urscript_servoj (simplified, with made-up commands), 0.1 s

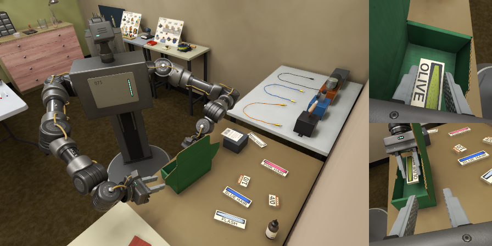R joints 90 -3 -115 40 -14 69 -112, 620 113 175, -37 80 -47, 91 42 0, 40. L joints 46 58 -42 118 -69 -4 -109, 487 249 80, 27 -59 -76, -91 -42 0, 38. Torso joints 535. Base. Camera 1147 114 867, -76 17 -62, 26 96 -5
right: servoj([1.5697, -0.0481, -2.0028, 0.6895, -0.2390, 1.2076, -1.9547])
right: rq_move(163)
left: servoj([0.8009, 1.0039, -0.7401, 2.0589, -1.1979, -0.0718, -1.9007])
left: rq_move(166)
set_torso([0.535])
set_base([0.000, 0.000, 0.0000])

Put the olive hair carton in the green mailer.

left: servoj([0.7358, 0.9931, -0.7543, 2.0191, -1.1430, -0.1059, -1.9778])
left: rq_move(177)
set_base([0.000, 0.000, 0.0005])
